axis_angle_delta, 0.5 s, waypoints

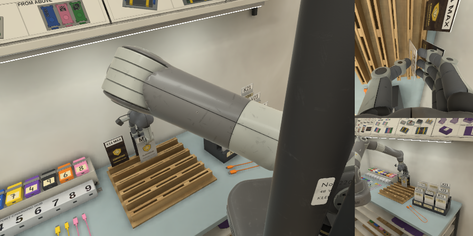R 582 432 168, 16 9 -98, 87 46 18, 13, tips 0 -19 176, 30 17 178, 0 17 178, -30 17 178. Camera -204 263 735, 85 2 -53, -5 -99 -11

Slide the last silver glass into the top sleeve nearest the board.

position: 0.0 0.0 0.0; gripper: 0.0; thumb: 0.0 0.8 0.0; index: 0.0 -0.9 0.0; middle: 0.0 -1.1 0.0; ring: 0.0 -0.8 0.0
